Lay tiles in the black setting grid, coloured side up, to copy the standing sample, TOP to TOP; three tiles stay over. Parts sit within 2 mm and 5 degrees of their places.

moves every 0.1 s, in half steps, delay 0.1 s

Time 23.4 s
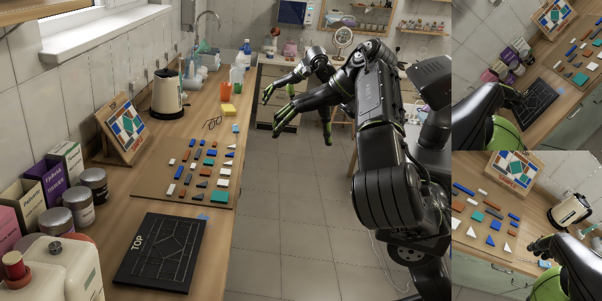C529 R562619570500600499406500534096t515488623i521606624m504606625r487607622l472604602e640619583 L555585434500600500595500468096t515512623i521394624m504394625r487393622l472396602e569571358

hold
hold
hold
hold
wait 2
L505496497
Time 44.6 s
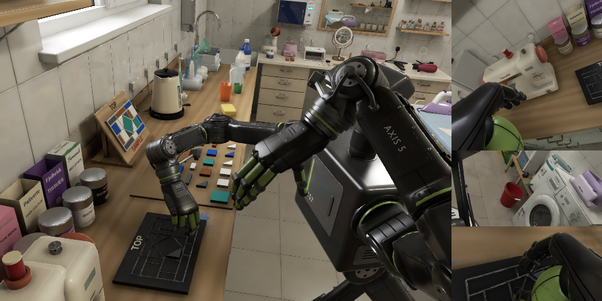C529 R487665444501600501563500422028t515526624i524569625m506568625r490540566l478539559e507626524 L528584374500600500598499521096t515512623i521394624m504394625r487393622l472396602e579570315

R532494619
R532494619e572482582
R531496621e577476576
R529496619e583474570
R531498618503498500500
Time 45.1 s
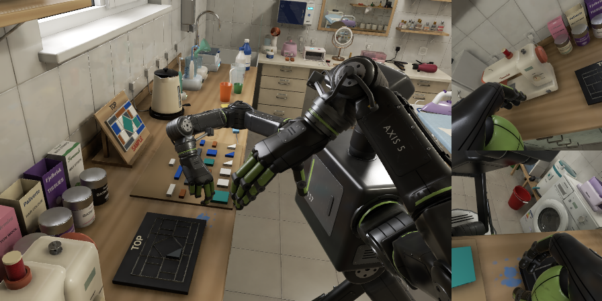C529 R496663477501600500563500422028t515526624i524569625m506568625r490540566l478539559e527622548 L528584374500600500598499521096t515512623i521394624m504394625r487393622l472396602e579570315

R531498618
R531498618
R528498618
R529498616
R531500618
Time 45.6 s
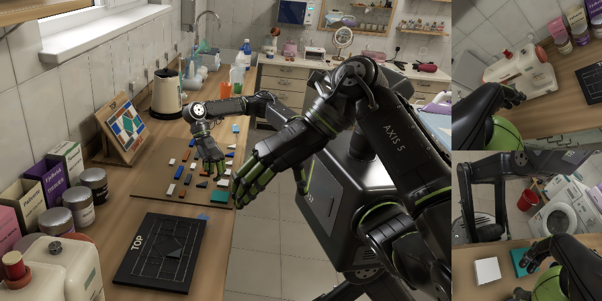C529 R504663510501600501563500423028t515526624i524569625m506568625r490540566l478539559e550616562 L528584374500600500598499521096t515512623i521394624m504394625r487393622l472396602e578570316

R529502619
R528502618
R528502618503498500500
R529504616
R529506616
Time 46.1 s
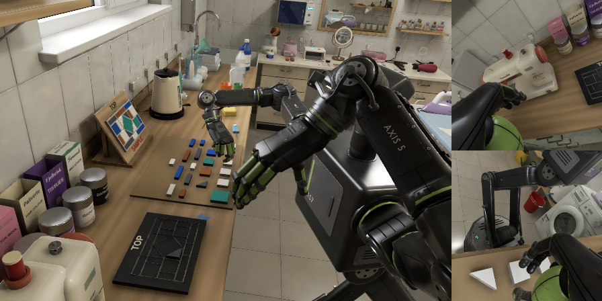C529 R513663543501600500564499423028t515526624i524569625m506568625r490540566l478539559e566609565 L528584374500600500598500521096t515512623i521394624m504394625r487393622l472396602e578570316

R527508615
R526508611
R523510599503498500500
R518514582
R512514561
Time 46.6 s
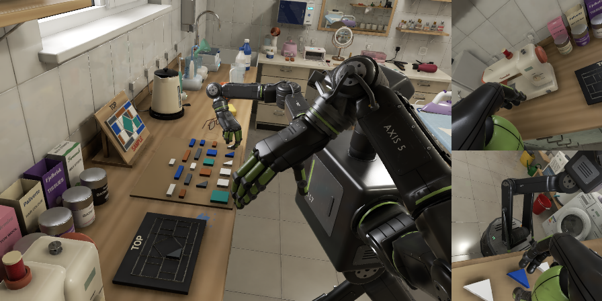C529 R521666574501600500564499423028t515526624i524569625m506568625r490540566l478539559e569607565 L528584374500600500598500521096t515512623i521394624m504394625r487393622l472396602e579570315

R507516539
R504512521
R502504507
hold
hold
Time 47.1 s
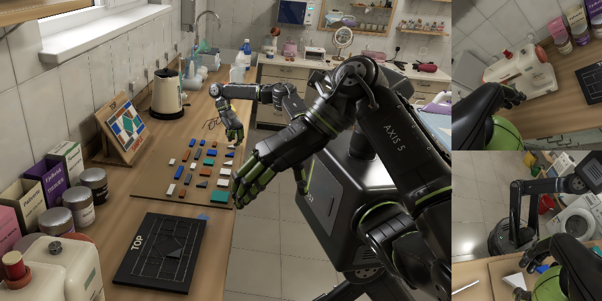C529 R524669584502600500564499423028t515526624i524569625m506568625r490540566l478539559e566609565 L528584374500600500598500521096t515512623i521394624m504394625r487393622l472396602e579570315

hold
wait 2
R498500496
hold
R498498496
hold
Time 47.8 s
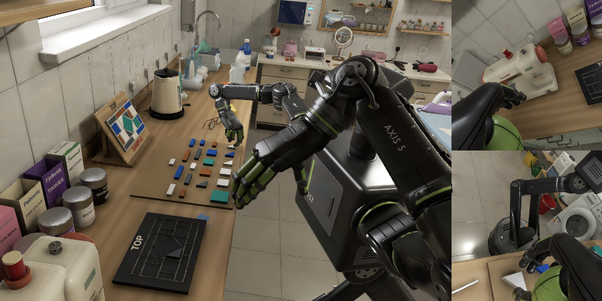C529 R524669584502600501564499423028t515526624i524569625m506568625r490540566l478539559e566609565 L528584374500600500598500521096t515512623i521394624m504394625r487393622l472396602e579570315

hold
R503504497498502499500
R504512495498506499500
R501518496
R500518497
R501512498
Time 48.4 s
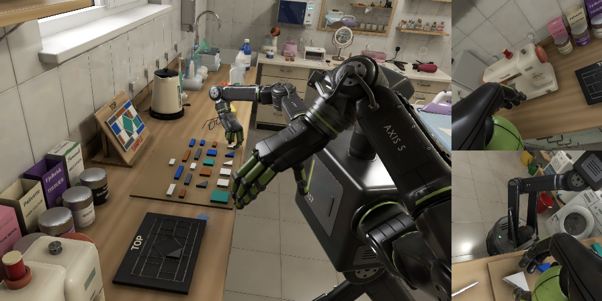C529 R524672584503600500562498422028t515526624i524569625m506568625r490540566l478539559e566609565 L528584374500600500598500521096t515512623i521394624m504394625r487393622l472396602e579570315

hold
hold
hold
Rt500504500i500495500m500495500
hold
Rt500504500i500495500m500495500
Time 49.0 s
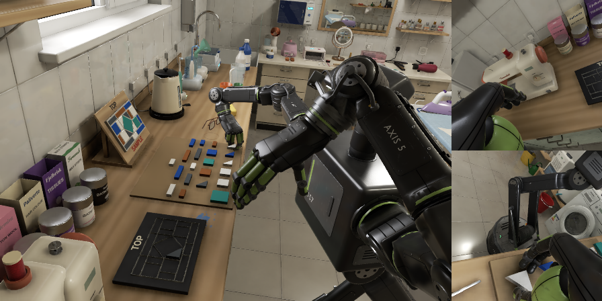C529 R524674584502600500562499422026t515526624i524568625m506567625r490540566l478539559e566609565 L528584374500600500598500521096t515512623i521394624m504394625r487393622l472396602e579570315

Rt500504500i500495500m500495500
Ri500495500m500495500
Rt500499500i500494500m499500500
Rt500504499i499499499m500499499
Rt501509497i499498498m500497498r500500498l501501498
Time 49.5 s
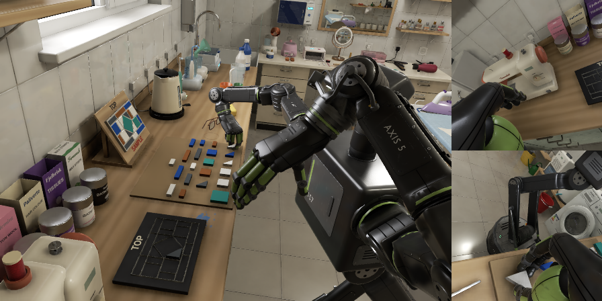C529 R524674584502600500562499422017t515529625i524561626m506561626r490540566l478539559e566609565 L528584374500600500598500521096t515512623i521394624m504394625r487393622l472396602e579570315

Rr500500497
Rt501508498i499497499m500496499l501500497
Rr500500497l500500498
Ri499496499r500500497l500500498
Rr500500497l500500498
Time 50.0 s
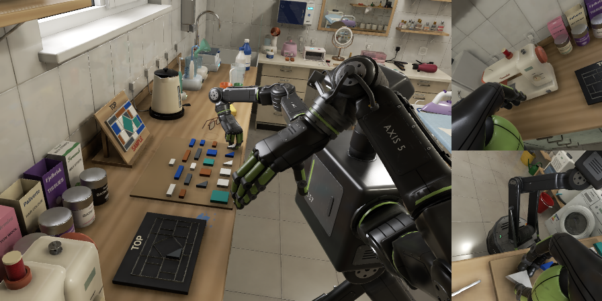C529 R524674584502600500562499422016t516531624i524562625m506561625r490540562l479539556e566609565 L528584374500600500598500521096t515512623i521394624m504394625r487393622l472396602e579570315

hold
Rm500496498r500501497l500501498
R500490497t500508498l500501498
R500478497i500495499r500501498l500501498
R501468498r499501498l500501498
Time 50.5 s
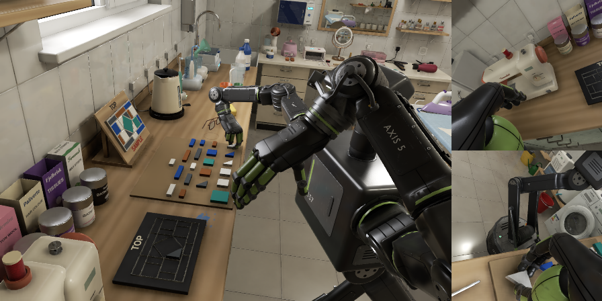C529 R524673584502600500562498422016t515531624i524561625m506561625r490541558l479541553e566609565 L528584374500600500598500521096t515512623i521394624m504394625r487393622l472396602e579570315

R501460498m499495498
R501454498t501509498i499496499r500501499l500501499e501476498
R501454498r500502499e498460496
R500466497e497464495
R498484496e497486497
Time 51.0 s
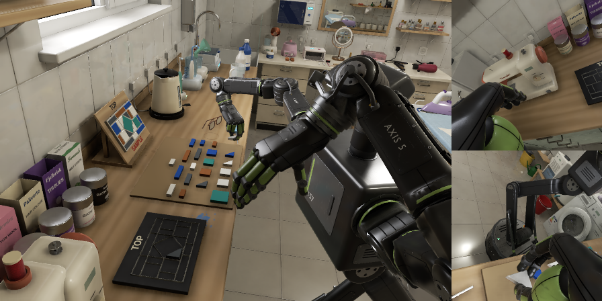C529 R524662584502600500562499422015t515531624i524561625m506561625r490543556l478542551e567604565 L528584374500600500598500521096t515512623i521394624m504394625r487393622l472396602e579570315

Re498496499
hold
hold
hold
B501504500
